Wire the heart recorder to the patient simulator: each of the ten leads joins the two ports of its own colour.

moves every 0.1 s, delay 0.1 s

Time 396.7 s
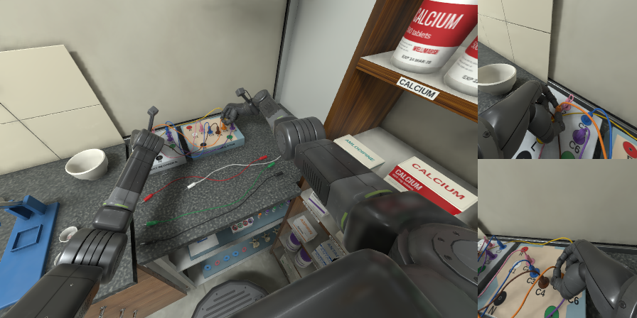C548 R482623417436573476464499593000t519540605i520550607m507545563r490543556l478542551e537571333 L412623392509571569598506481002t517467607i518443608m506455563r490457556l478459551e427601275

Re501518495
R499512496
hold
hold
hold
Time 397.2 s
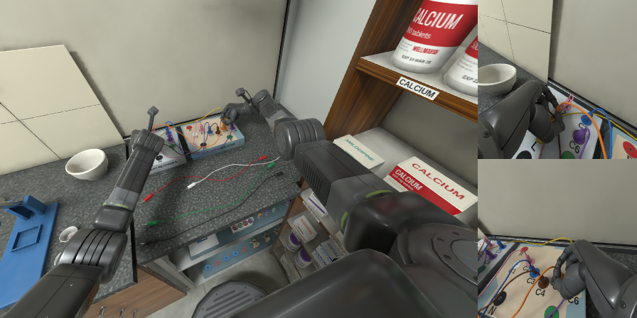C548 R482623417436573476464499593000t519540605i520550606m507545563r490543556l478542551e537573333 L412623392509571569598506481002t517467607i518443608m506455563r490457556l478459551e427601275

hold
hold
hold
hold
hold
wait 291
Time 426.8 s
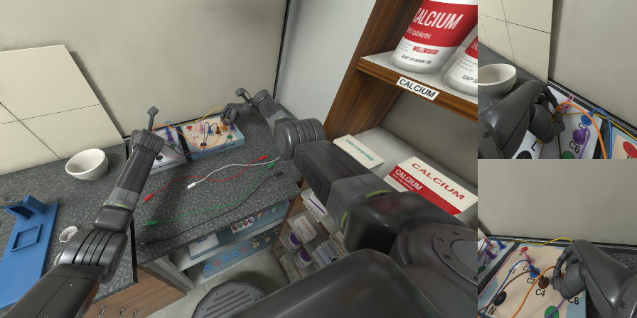C548 R482623417436573476464499593000t519540605i520550606m507545563r490543556l478542551e537573333 L412623392509571569598506481002t517467607i518443608m506455563r490457556l478459551e427601275

hold
hold
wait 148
R499505497500500500500e503517497
R499499498t503523484i505480484e504522494
R499498498t501516489i503487489m500500502r500499502l500499501
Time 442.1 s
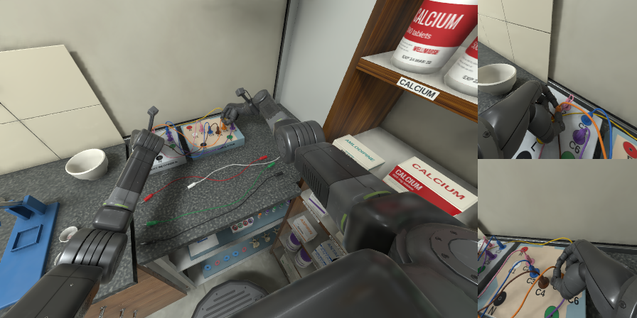C548 R482623417436573477464499593000t519540606i520550607m507545563r490543556l478542551e538574332 L412623392509571569598506481002t517467607i518443608m506455563r490457556l478459551e427601275

R499498498t500502498i500502498m500499507r500498507l501499503
Rt499491501i498514500m500499506r500498506l501497506
Rt499488502i498515501m499499508l501498507
Rt499487503i498514502r500500502
Rt499492501i499505501r500500502
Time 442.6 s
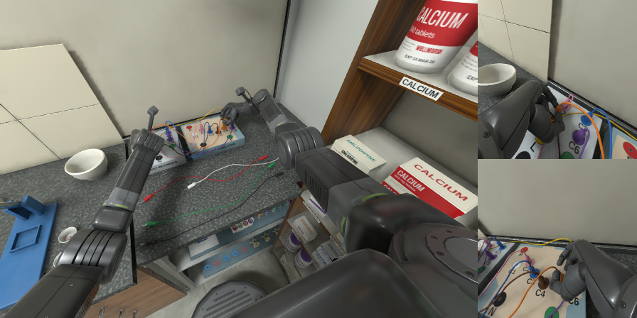C548 R482622416436573476464499593006t518532607i518563607m506543571r490540562l479539557e539579330 L413623391509571569598506481002t517467607i518443608m506455563r490457556l478459551e427601274

Rt500499499m500500502r500500502
R500496497t500502499i500498500r500500502l500500501
R498490495501499500500r500500502
R497481493502499499500
R493469488504498499500
